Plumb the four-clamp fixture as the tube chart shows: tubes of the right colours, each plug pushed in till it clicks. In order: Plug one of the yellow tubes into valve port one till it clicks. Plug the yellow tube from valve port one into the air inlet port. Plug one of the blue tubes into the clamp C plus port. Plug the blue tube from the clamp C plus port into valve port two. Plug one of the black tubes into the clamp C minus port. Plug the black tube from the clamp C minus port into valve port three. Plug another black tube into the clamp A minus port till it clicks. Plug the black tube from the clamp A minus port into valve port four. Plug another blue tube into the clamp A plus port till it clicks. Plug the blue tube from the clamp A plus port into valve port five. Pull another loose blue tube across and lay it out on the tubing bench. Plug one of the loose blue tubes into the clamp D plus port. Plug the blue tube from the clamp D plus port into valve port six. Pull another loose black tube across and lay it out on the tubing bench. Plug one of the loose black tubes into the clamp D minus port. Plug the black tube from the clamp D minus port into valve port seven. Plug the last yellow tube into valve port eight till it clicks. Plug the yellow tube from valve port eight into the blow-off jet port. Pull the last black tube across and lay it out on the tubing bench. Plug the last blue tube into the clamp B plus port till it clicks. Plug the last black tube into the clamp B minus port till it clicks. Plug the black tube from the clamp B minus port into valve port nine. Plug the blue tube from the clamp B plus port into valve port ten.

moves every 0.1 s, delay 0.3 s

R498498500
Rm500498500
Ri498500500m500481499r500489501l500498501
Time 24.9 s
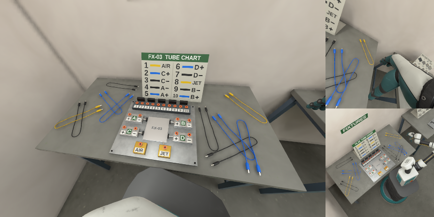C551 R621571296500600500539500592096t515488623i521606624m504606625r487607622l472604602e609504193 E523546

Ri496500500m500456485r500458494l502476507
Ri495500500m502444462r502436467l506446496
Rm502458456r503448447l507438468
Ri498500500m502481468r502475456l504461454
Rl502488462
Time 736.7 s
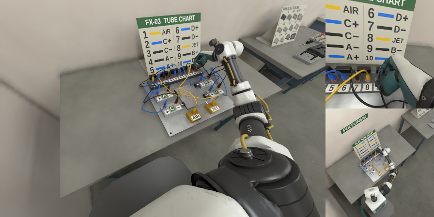C557 R558600401453588497490499600000t518537605i520550607m506544568r491540560l479540555e591581301 E473548

Rm500501498
Rm500501498l500501499
R499508499t502521487i504481485r500501499
R499503498t501515492i502488491m500500502r500500501l500500501
R499497498500500500500t500503500i500503499m500498508r500500502l500500503
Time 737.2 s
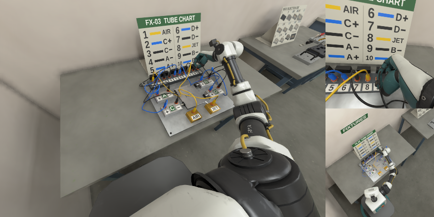C557 R559600401453588497490499600000t518537605i520550606m506545563r490541557l478541552e591581301 E473548

R500496498t499493502i498514501m500499507r500499506l500498504
Rt499491502i497516501m500499508
R499496497t499489503i497515501m500500502l500499502
R500494498t500495500i499505501m500500502r500500502l500500502
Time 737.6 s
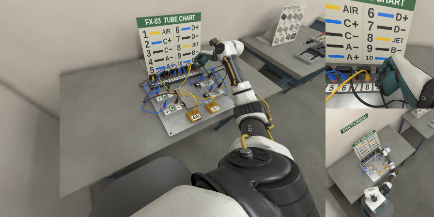C557 R559599400453588496490499600000t518537605i519554606m506543569r490541559l478541554e592580300 E473548

R507487499t500499499m500500502r500500502
R514479500501499500500t500501499i500498500r500500502l501500502
R516468500501495496500m500500502r500500502
R514463501502491491500r500500502l501500502
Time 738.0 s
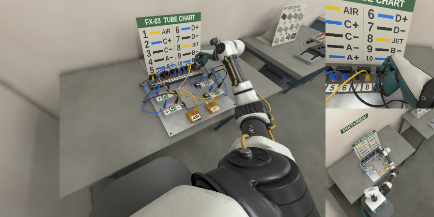C557 R559598400453588496490499600013t517527607i517567608m506543572r490540563l478540557e592580300 E473548

R509468502502490489500i500499500
R505478501501491490500l500499501
R502488500501494494500
hold
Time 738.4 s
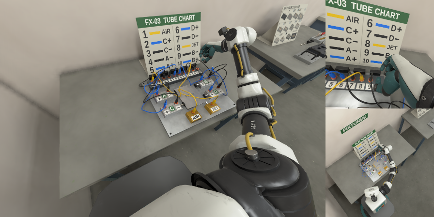C557 R566585401462592494480498598011t517528607i517566608m506543574r490540566l479540559e589574306 E473548

hold
hold
R499498498
B500497500
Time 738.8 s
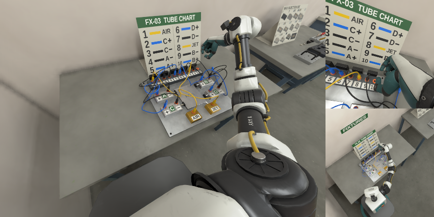C557 R567583401468594493475498597011t517528607i517565608m506543574r490540566l478539559e586573309 E473548

B500487500
B499477499
B498471499
B499473499
B500482499
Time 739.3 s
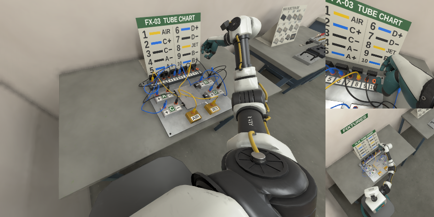C557 R567582402468595493475498597011t517528607i517565608m506543574r490540566l478539559e589573310 E473548

hold
hold
hold
hold
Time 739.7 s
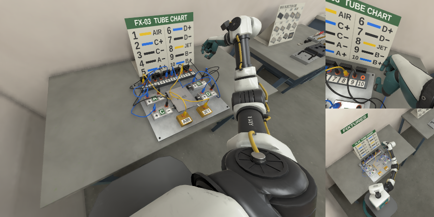C557 R566584401467594493475499597011t517528607i517565608m506543574r490540566l478539559e584573308 E473548

hold
hold
hold
hold
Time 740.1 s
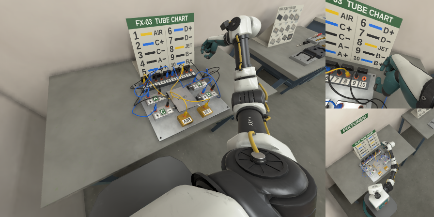C557 R567583402468594493475498597011t517528607i517565608m506543574r490540566l478539559e586573309 E473548

hold
hold
hold
R501493499501496496500
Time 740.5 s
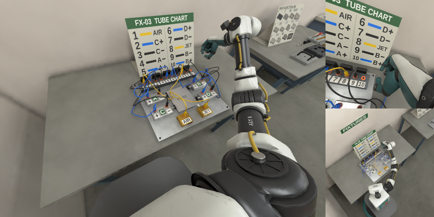C557 R567583401468594493475498597011t517528607i517565608m506543574r490540566l478539559e586573309 E473548

R504489501503492492500
R506487503505486487500
R509489504507483483500
R511492505509481481500
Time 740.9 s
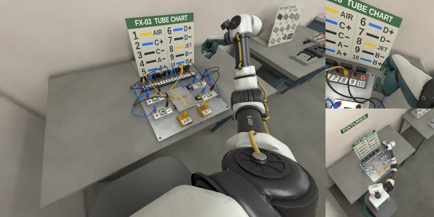C557 R567582402471595493472498596011t517528607i517565608m506543574r490540566l478539559e585572310 E473548

R513495505510480481500
R514497505512479482500
R514497505513479483500
R515497505515479483500
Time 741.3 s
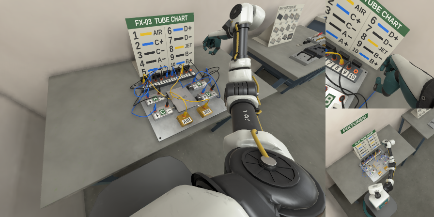C557 R573579405498600501446498584011t517528607i517565608m506543574r490540566l478539559e577568316 E473548

R515498505516479484500
R514499505517479486500
R514499505518479488500
R513501504519480490500
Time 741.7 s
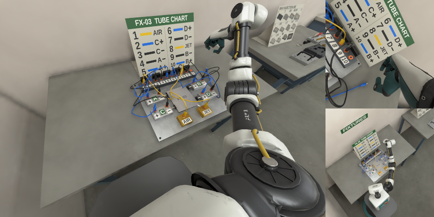C557 R579578408517597520426499567011t517528607i517565608m506543574r490540566l478539559e577568316 E473548

R512505503520479491500
R511511502520479492500
R509516502520480493500
R507518501519482495500
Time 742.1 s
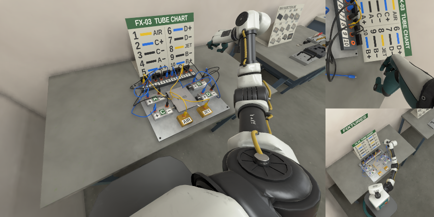C557 R586579412521582553408499539011t517528607i517565608m506543574r490540566l478539559e589570307 E473548

R505518500516485497500
R503519499510491499500
R500519498504496500500
R499513498
